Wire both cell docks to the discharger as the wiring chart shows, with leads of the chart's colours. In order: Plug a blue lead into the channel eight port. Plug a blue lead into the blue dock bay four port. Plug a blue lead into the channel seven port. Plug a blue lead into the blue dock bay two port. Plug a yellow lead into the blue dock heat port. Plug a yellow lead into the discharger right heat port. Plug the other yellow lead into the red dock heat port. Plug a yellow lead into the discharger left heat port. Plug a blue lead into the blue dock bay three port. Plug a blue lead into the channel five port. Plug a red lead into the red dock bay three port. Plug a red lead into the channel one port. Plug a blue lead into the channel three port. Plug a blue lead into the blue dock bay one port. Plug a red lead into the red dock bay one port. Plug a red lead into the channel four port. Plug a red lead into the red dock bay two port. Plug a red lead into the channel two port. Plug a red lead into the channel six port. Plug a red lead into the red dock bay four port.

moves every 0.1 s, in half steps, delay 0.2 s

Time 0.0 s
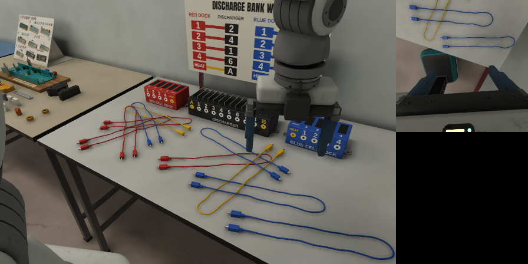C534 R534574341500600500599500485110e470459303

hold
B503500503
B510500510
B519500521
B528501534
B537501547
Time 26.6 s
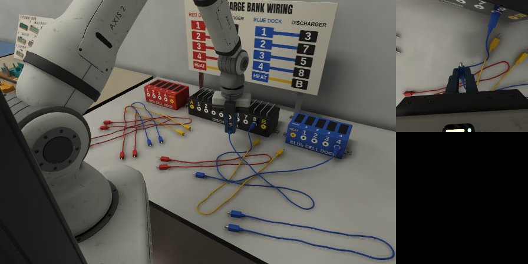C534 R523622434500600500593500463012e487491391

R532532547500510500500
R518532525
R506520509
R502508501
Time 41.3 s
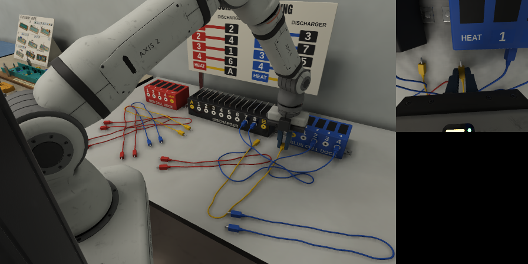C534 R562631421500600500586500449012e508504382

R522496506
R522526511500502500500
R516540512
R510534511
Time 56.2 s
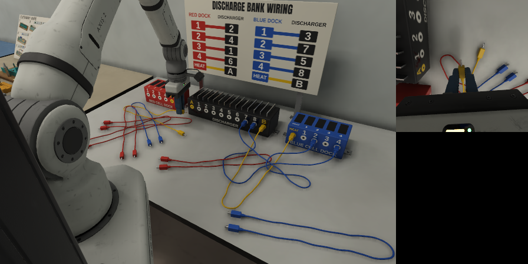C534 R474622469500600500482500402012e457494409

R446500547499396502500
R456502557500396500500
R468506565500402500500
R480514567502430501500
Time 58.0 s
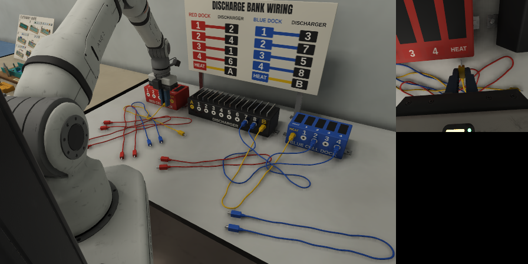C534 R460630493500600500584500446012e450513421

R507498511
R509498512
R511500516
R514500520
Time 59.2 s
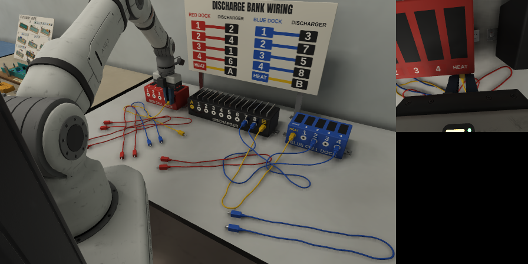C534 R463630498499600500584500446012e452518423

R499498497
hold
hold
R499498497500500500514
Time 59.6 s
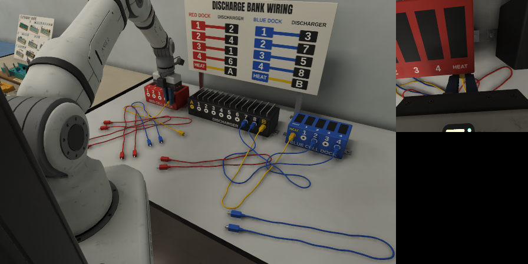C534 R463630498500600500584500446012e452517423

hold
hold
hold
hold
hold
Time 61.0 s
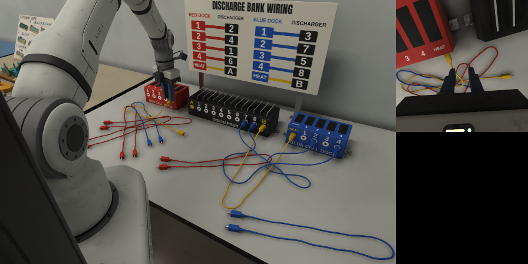C534 R466621485500600500558500419026e453500414

R527512421497610501500
R527512421497610501500
R527512421498608499500
R526510427500590500500
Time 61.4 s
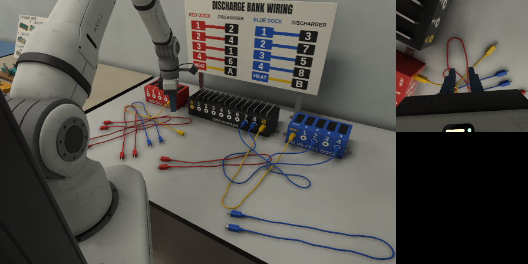C534 R472624468500600500484500401026e457493408

R520508440500558500500
R515504460500528500500
hold
hold
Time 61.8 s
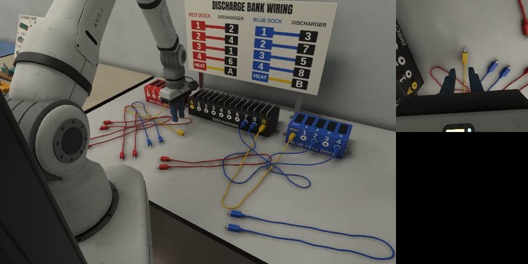C534 R476625455499600500435500424026e461489404

R500500500
hold
R500502500
R500514500
R501530498500502500500
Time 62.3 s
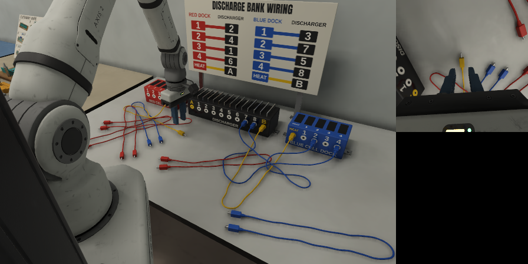C534 R477626453500600500434500425026e461489404

R501548498
R503556499
R502548501
R500534500
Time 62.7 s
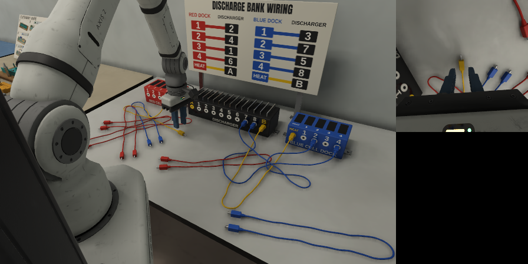C534 R477633453499600500434500425026e462495408

R500516500
hold
R500500500
R498500499500500500474
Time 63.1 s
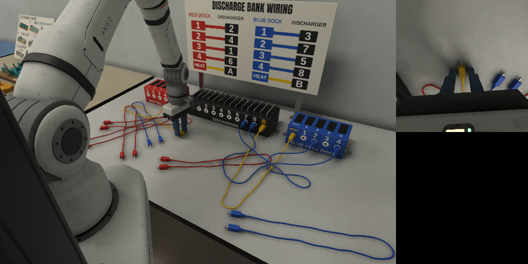C534 R477639453500600500434500425026e463498410

hold
hold
hold
hold
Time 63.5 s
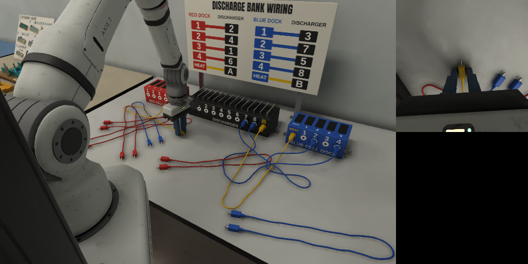C534 R477639453500600500434500425013e463498410

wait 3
R501482503
R503462507500496500500
R503446511500474500500
R503444514500446500500
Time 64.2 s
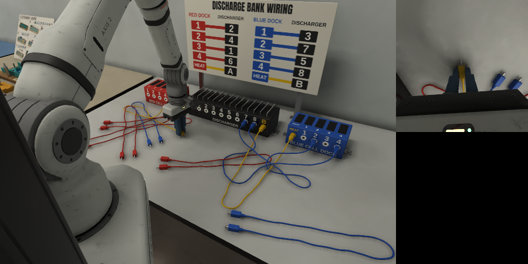C534 R477637454500600500434500425012e463496409

R502450520500420500500
R503458525500406500500
R504468533500400500500
R505476538500400500500
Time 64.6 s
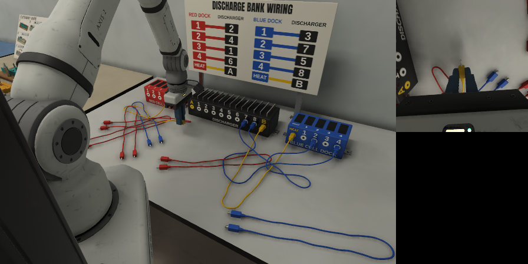C534 R477626457500600500470500405012e461491405

R506486544500400500500
R505494545500400500500
R506500548500400500500
R506504548502406501500
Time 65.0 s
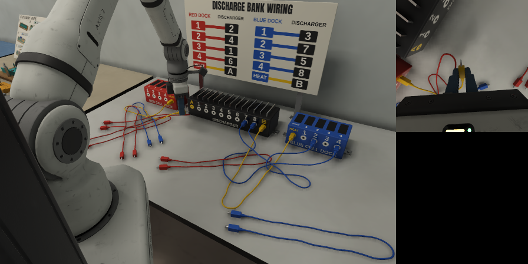C534 R479622465500600500538500408012e461493407

R509516550502432501500
R511530547500462500500
R512538535500484500500
R506534520
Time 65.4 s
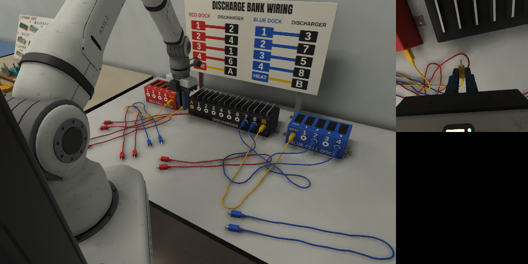C534 R480624475500600500582500442012e462501412

R503520507
hold
hold
R501500498
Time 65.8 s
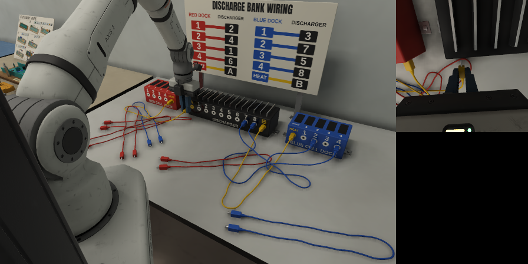C534 R481630479500600500584500446012e462505415

hold
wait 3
R505498508
R510498515500498500500
R513500517
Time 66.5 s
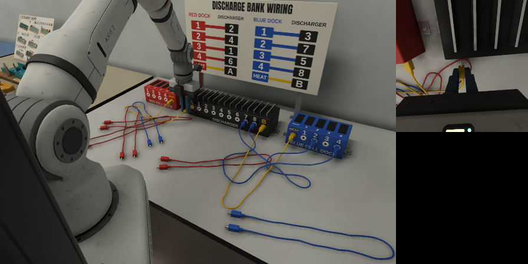C534 R482630479500600500584500446012e463506415

R511500516
R511498516
R514498520
R514498523
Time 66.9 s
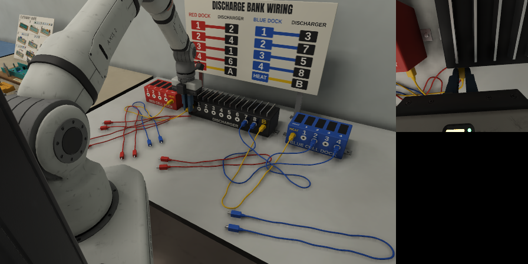C534 R484630482500600499584500446012e464509416

R514498520
R512500519
R507498511
R504500505
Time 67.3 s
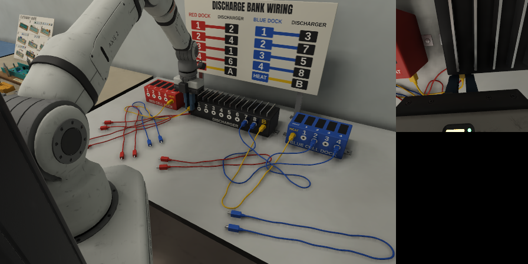C534 R485630484499600499584500446012e464511417

R498500499
hold
hold
R498498499
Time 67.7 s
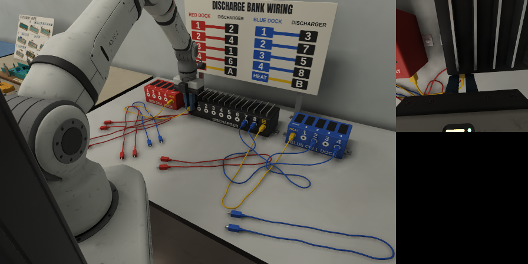C534 R485630484500600500584500446012e464510417

R498498499500500500514
hold
hold
hold
R499496497
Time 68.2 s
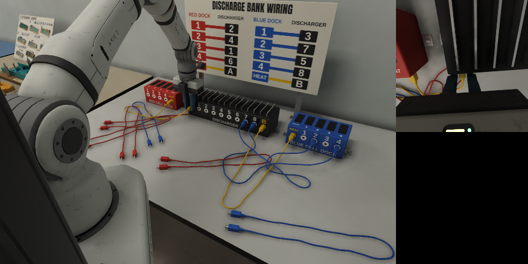C534 R485630484500600500584500446026e464510417

R499480495
R497462489
R500450469
R504452447500496500500
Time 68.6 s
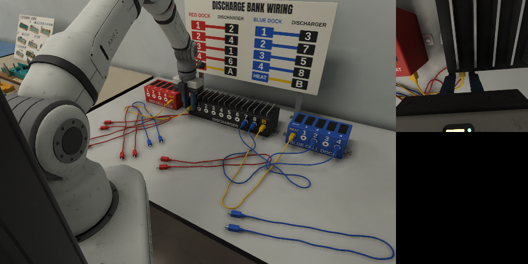C534 R485628483500600500584500446026e464506415

R514470419499486502500
R522492399499474502500
R525504389500462500500
R526506387498454499500
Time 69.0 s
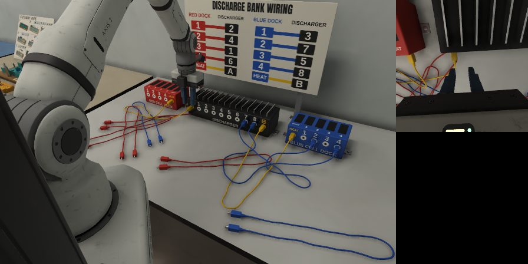C534 R486620471500600500588501452026e465494407

R525504389498448499500
R528506388500446500500
R528506388500446500500
R526504387498446499500
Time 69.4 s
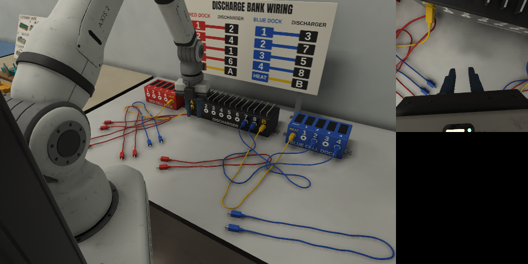C534 R491621448500600500599500483026e469485397

R525504389498446499500
R525506389500446500500
R528506388499446502500
R528506388497446501500
